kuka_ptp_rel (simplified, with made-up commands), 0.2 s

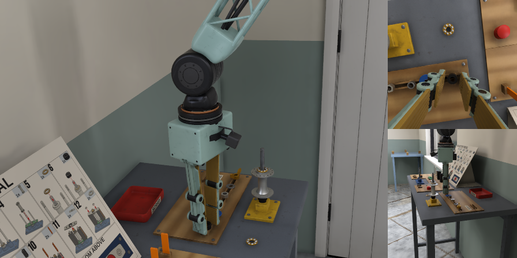R joints -2 49 95 0 36 -161, 863 28 40, 0 0 -100, 30 95 0, 34. Torso joints 164. Camera 548 861 612, 34 -86 -37, -94 -35 -6

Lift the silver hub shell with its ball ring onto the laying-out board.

PTP_REL {A1 0.01, A2 -1.08, A3 -0.09, A4 0.01, A5 1.15, A6 -0.01}
GRIP(63.6)
